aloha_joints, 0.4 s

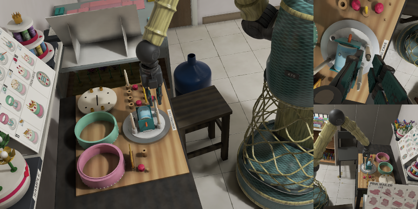R joints 159 13 -11 118 -12 -39 -55, 614 -387 140, 1 0 -100, -76 65 -1, 22. Torso joints 519. Camera 1337 366 1104, -50 -52 -69, -64 76 -11
[2.781, 0.222, -0.199, 2.064, -0.215, -0.677, -0.957, 0.20, 0.519]

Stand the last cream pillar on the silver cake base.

[2.785, 0.220, -0.199, 2.062, -0.215, -0.683, -0.957, 0.20, 0.519]
